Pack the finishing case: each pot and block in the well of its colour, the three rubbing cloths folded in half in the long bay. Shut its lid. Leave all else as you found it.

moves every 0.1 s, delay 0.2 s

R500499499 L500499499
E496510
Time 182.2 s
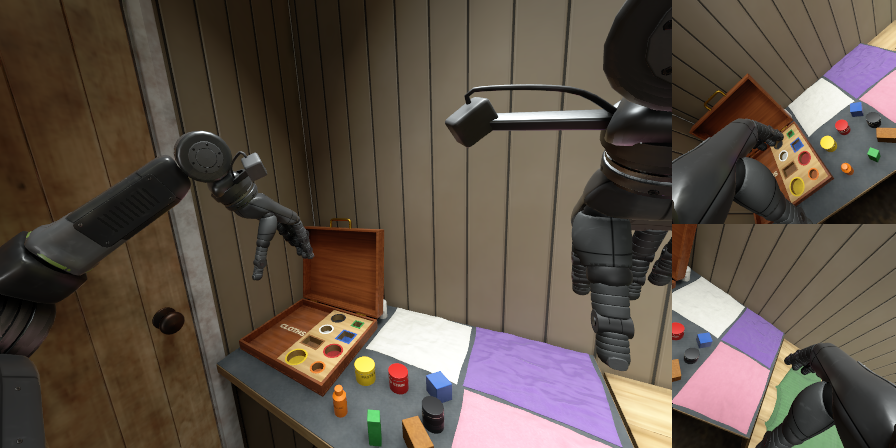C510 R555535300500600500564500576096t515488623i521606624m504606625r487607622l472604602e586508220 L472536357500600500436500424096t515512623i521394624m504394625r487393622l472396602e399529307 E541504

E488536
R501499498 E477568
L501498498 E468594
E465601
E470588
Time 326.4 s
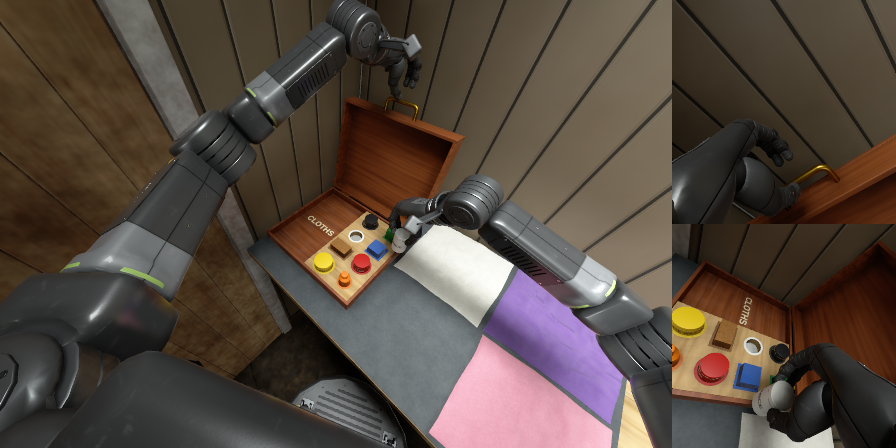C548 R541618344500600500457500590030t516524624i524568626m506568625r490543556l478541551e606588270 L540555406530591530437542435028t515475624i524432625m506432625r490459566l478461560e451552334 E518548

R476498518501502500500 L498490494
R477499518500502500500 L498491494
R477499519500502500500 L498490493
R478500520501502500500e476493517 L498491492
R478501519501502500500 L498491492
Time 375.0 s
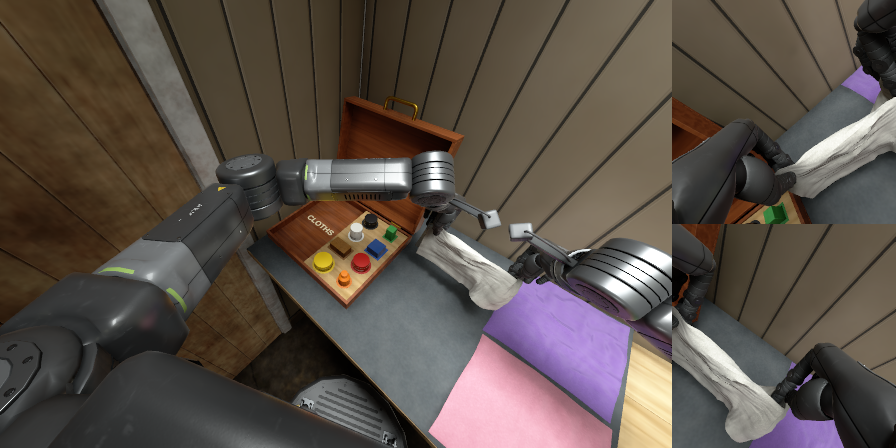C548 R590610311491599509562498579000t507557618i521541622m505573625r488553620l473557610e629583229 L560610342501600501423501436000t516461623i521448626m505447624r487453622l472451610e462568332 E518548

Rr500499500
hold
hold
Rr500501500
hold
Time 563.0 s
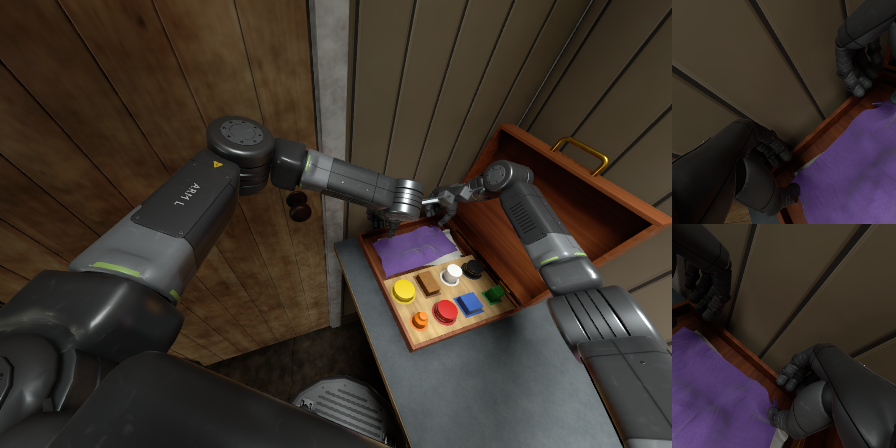C548 R574631371493599491453505588028t515525625i521569626m504568625r488568621l472571609e594589279 L536630359506600495512494401028t515475624i521432626m504431625r488431622l473429610e461554333 E518548

R499485498502500500500 L500485498502500501500e504488499
R500489498 L500489498e503490499
R500493499 L499493498501500500500e500496500
R499497499
hold
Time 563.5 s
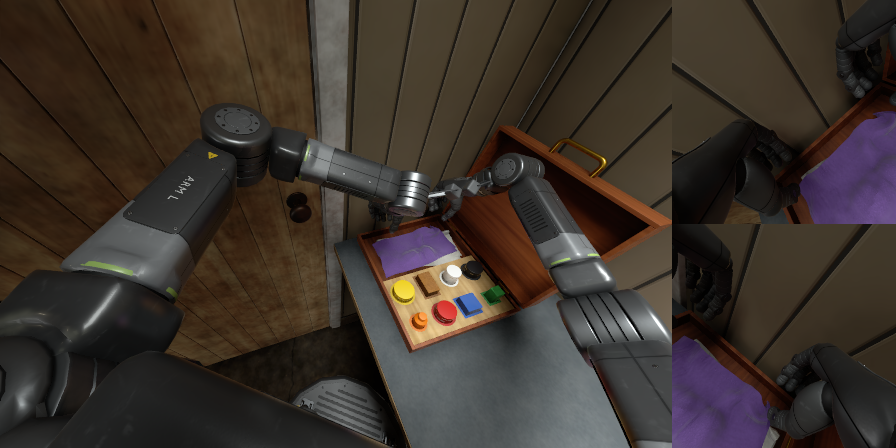C548 R574625371492600494453502588028t515525625i521569626m504568625r488568621l472571609e596589278 L536624359505600498512498401028t515475624i521432626m504431625r488431622l473429610e461550333 E518548

hold
hold
R500498496501501500500 L499498497
R501496492 L499497494
R502494488501502499500 L499495490501501501500
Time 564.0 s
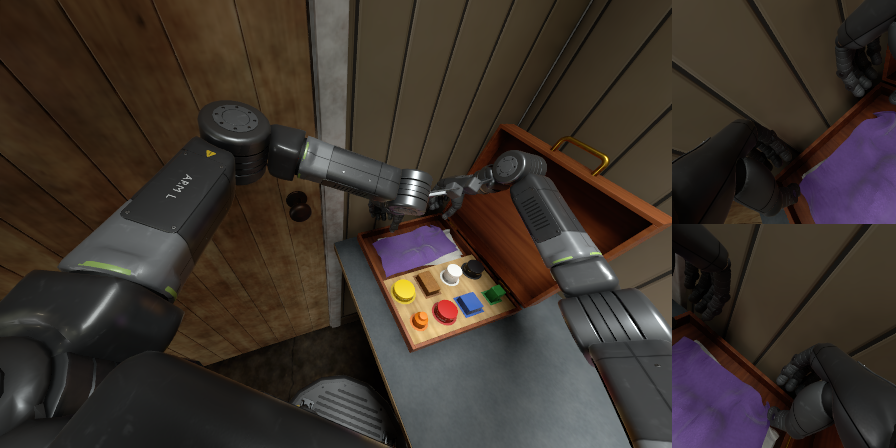C548 R574624371492599494453502588028t515525625i521569626m504568625r488568621l472571609e597588277 L536623359505600498512498401028t515475624i521432626m504431625r488431622l473429610e461549333 E518548

R503492484502503498500t500498500i500502500m500502500r500503500l500502500 L498493486t500502500i500498500m500498500r500497500l500497500
R504491480503503497500t500492500i500507500m500508500r500508500l500508500 L498492481501501501500t500508500i500492500m500492500r500492500l500492500
R504490477502503497500t500487500i500512500m500513500r500512500l501510500e519504479 L497492479501502502500t500512500i500488500m500488500r500489500l500489500
R503490475502504498500r500510500 L498493478501503502500t500510500i500490500r500491500l500491500
R502492474502504499500l500505500 L498494478501503501500l500495500
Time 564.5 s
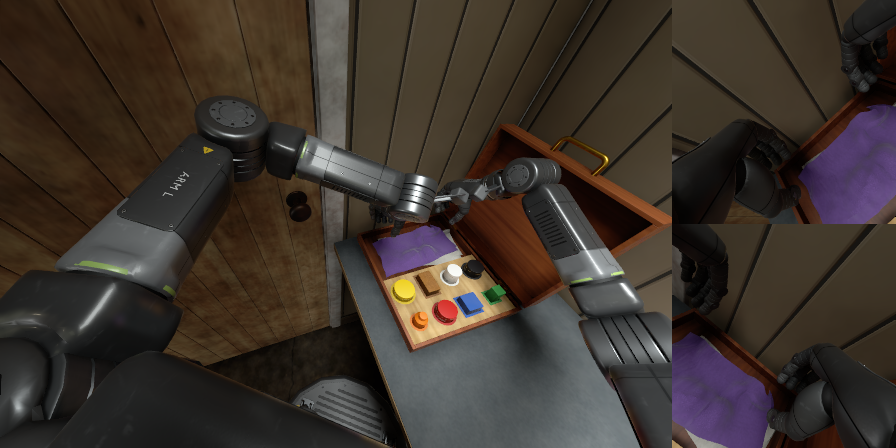C548 R576621363495600498458500591038t515521625i521573626m504573625r488574621l472576609e603592270 L535620352504600500511500401038t515480624i521426626m504426626r488426622l473424610e461547333 E518548

R501494473501505499500l500503500e509504488 L498495479501503500500e501494499
R501495472500505499500e513505478 L498496479500504500500r500499500e501493499
R500496472500505500500l500501500 L497497479500505501500
R499498471500505500500 L497498479500505501500
R498497471500505500500 L498497479500505500500
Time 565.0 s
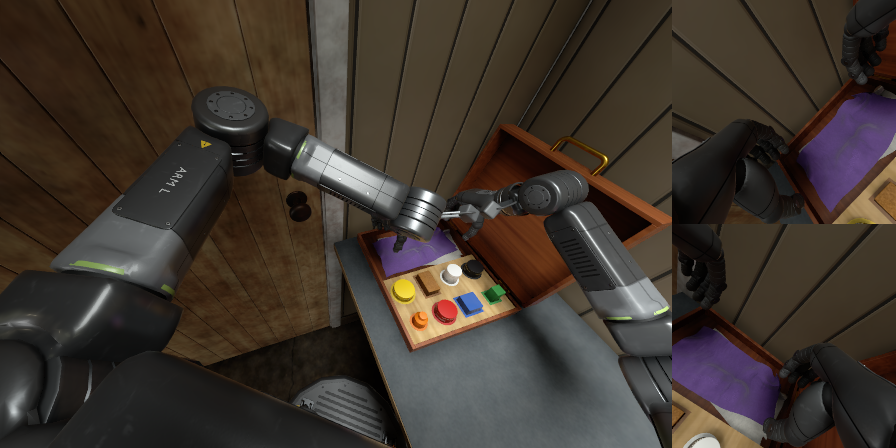C548 R578617349498600501466498594054t515512625i521581626m504582625r488582621l473583609e611594259 L535618341502600501504501400053t515487624i521419626m504419626r488419622l472417610e462544332 E518548

R498498472500505500500 L498497479500505499500
R499498472500505500500 L498497479500506500500
R499498471500505500500 L498498480500506500500
R499497471500505500500 L498498480500505500500
R498498472500505500500 L498498479500505500500e506496498
